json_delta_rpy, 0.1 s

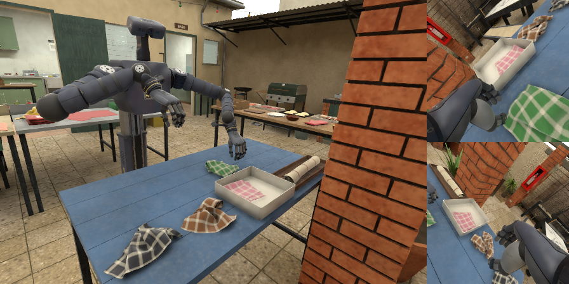R 496 -193 324, 13 4 -99, 95 28 14, 37, tips 15 21 124, 21 73 125, 4 73 125, -13 73 121, -27 76 109. L 547 190 85, 2 0 -100, -92 38 -2, 27, tips 15 -26 124, 21 -68 125, 4 -68 125, -12 -68 121, -27 -71 109. Base. Camera 1105 -740 529, -57 75 -32, 79 62 4

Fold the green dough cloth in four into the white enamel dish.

{"left": {"position": {"x": -0.1, "y": -4.5, "z": 0.6}, "rotation": {"roll": -0.1, "pitch": 0.4, "yaw": -3.1}}}
